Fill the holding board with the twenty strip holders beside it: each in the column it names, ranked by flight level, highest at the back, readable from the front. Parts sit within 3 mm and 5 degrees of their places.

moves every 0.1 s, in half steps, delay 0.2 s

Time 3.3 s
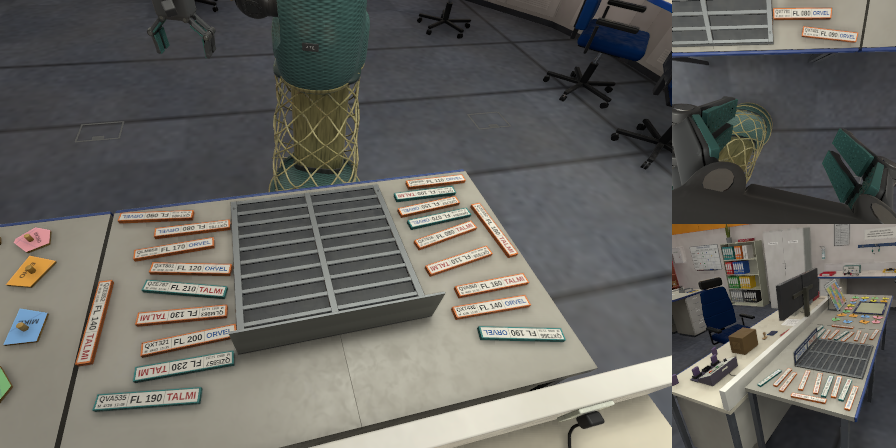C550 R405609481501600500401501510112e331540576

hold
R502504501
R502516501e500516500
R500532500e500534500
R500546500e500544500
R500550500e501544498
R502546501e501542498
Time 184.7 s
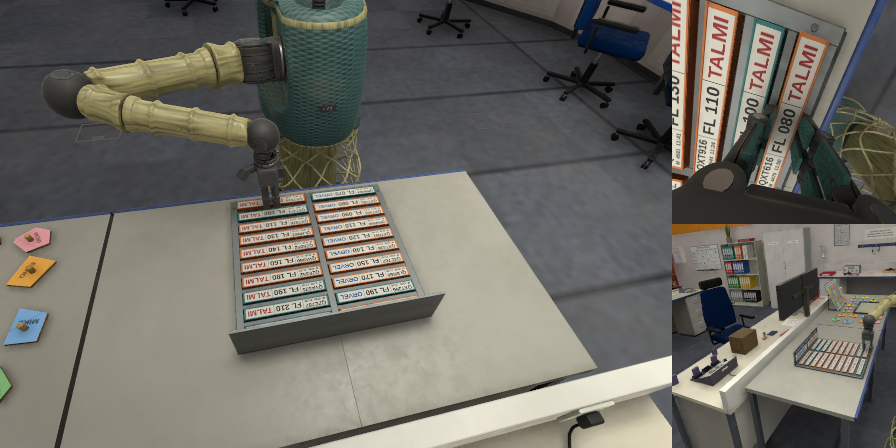C550 R456698438501600500478500598030e337625453

hold
hold
hold
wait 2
R502496501
R502488501
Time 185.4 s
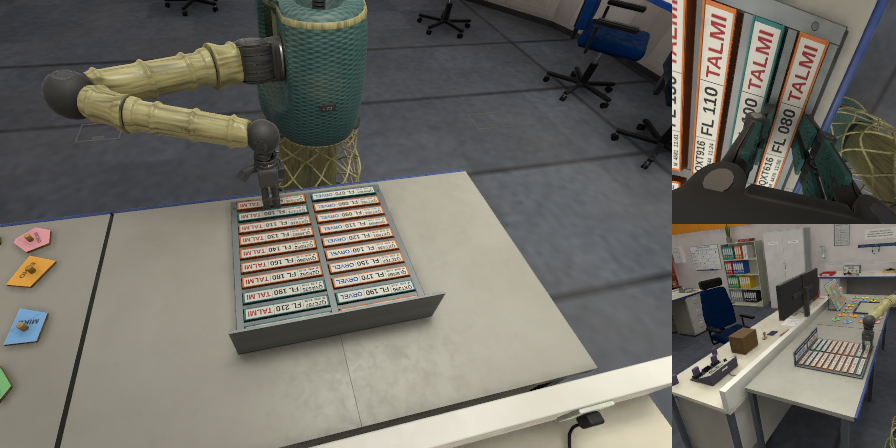C550 R456698438501600500478500598034e337625453

R500468500
R501448498500500500540e494490506
R503428495500500500540
R503418490500500500540
R503414486500500500540
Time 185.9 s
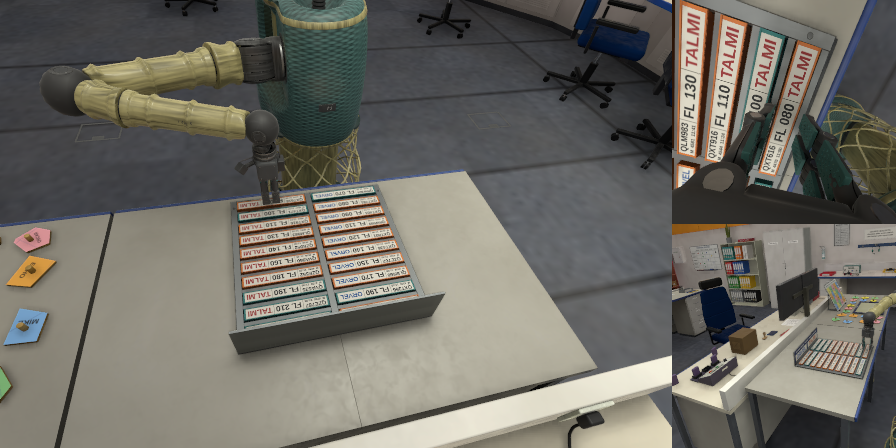C550 R456692438501600500478500598035e336624454

R504418484500500500539
R503434486e508480498
R504452488
R502472492
R502486496
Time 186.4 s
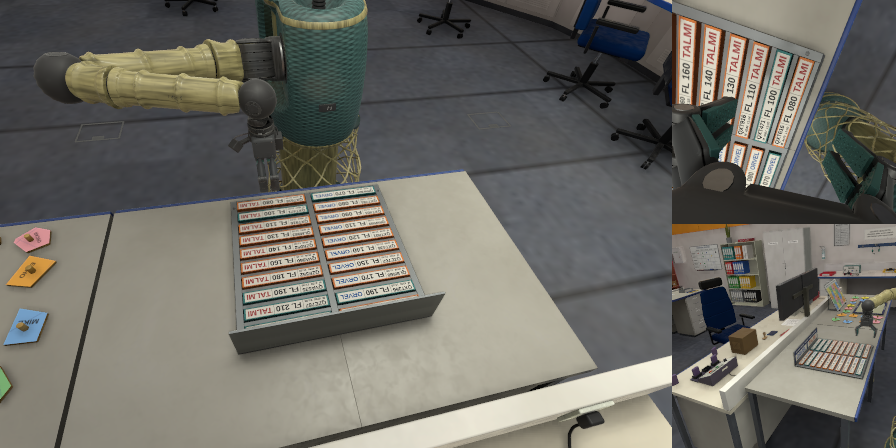C550 R457669434502600500478501598112e337616455

R501494498
hold
hold
hold
R502500501
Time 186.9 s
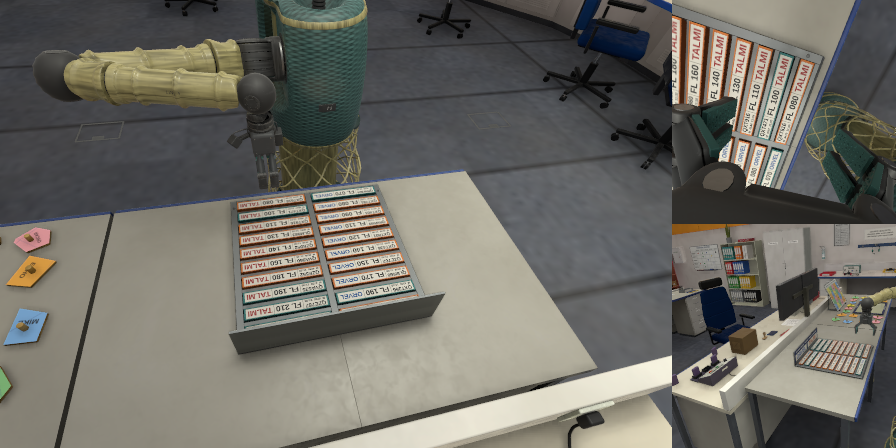C550 R457666433501600500478501598112e338614454

hold
hold
hold
hold
hold
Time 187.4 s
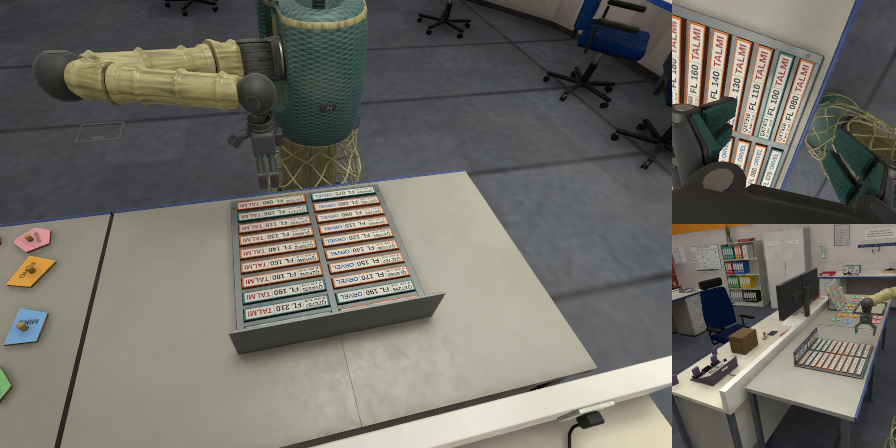C550 R457666433501600500478501598112e338614454

hold
hold
hold
hold
hold
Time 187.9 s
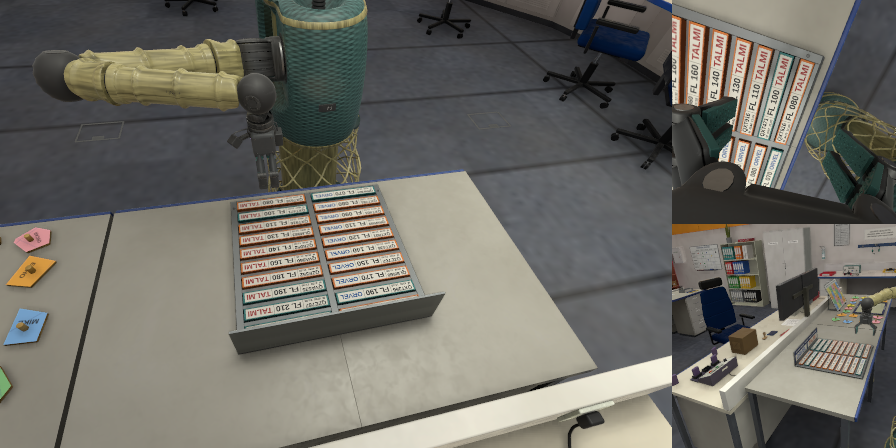C550 R457666433501600500478501598112e338614454

done
